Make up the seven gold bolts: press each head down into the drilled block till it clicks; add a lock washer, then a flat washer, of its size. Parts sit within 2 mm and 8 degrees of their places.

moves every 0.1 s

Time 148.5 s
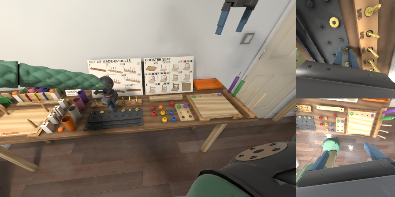C542 R582526382500600500591500541110e668490290 L436647388500600500542500591017e358533307

L485472515500549500491e490518495
L484480516500550500492e492521497
L483485520500550500500
L484485527500549500500
L489494526500533500500
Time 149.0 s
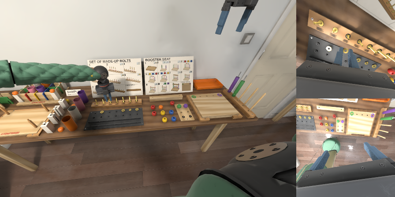C542 R583526382500600500591500541110e669490290 L429637399501600500597499525017e355538305

L494502522500515501500
L498506513
L499505504
L499504500
L499503499
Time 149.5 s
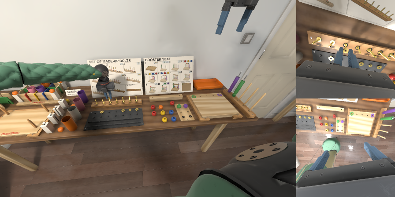C542 R582526382500600500591500541110e668490290 L427639405500600500599500512017e358541307

L499503498
L499503498
L500502499
hold
hold
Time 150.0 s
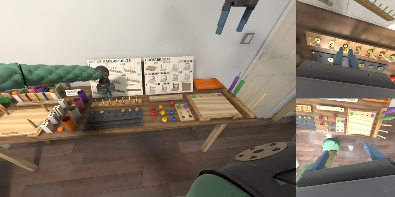C542 R583526382500600500591500541110e668490290 L427641406500600500599500512017e358542308

hold
hold
hold
L499498498
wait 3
L500507499
L500516499
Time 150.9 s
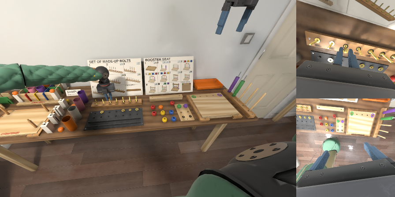C542 R582526382500600500591500541110e668490290 L427643406500600500599500512017e358543308

L499520498e507515507
L499517499e506511505
L499510499
L500504498501500500510
hold
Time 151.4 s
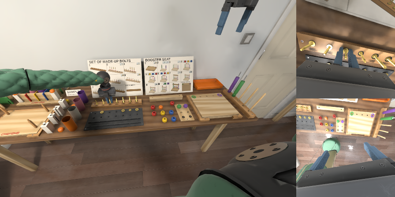C542 R582526382500600500591500541110e668490290 L427650405500600500599500512017e359547309

hold
hold
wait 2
L501494489
L505490478
L520488474
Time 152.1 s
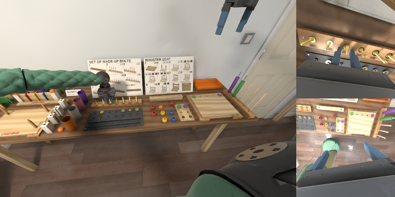C542 R582526382500600500591500541110e668490290 L428648401500600501599500512027e357545307

L538490475
L553493479e523498518
L556495484e529499522
L557496486e532500523
L553497486e530504521
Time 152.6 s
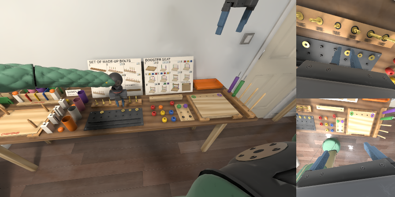C542 R583526382500600500591500541110e668490290 L453645392499600500599500512027e366541314

L541500488e525506517
L530502490e521506514
L515502494
hold
hold
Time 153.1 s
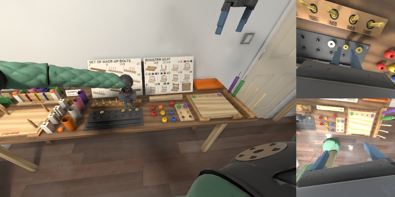C542 R582526382500600500591500541110e668489290 L466646389500600500599500512027e372542318

hold
hold
L500506499
L500513499
L499514499
L499509499
